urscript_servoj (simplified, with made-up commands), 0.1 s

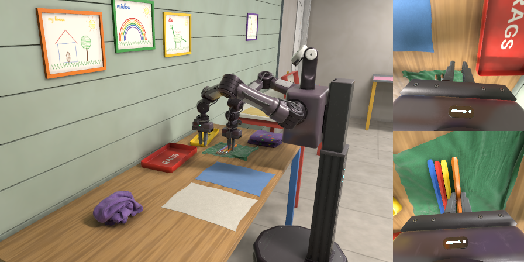R joints 106 11 -115 94 -67 14 83, 463 -12 798, 0 0 -100, -100 1 0, 12. L joints 121 26 -129 87 -67 29 57, 549 181 877, -1 0 -100, 100 0 -1, 18. Torso joints 611. Base. Camera -280 1641 1486, 49 -82 -31, -86 -51 0
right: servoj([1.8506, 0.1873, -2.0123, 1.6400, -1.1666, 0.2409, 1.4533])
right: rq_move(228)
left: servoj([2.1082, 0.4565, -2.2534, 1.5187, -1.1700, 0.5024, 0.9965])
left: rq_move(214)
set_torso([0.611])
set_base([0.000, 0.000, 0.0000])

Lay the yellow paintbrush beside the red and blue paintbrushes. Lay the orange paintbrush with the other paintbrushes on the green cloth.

right: servoj([1.8683, 0.1927, -1.9985, 1.6470, -1.1824, 0.2564, 1.4541])
right: rq_move(236)
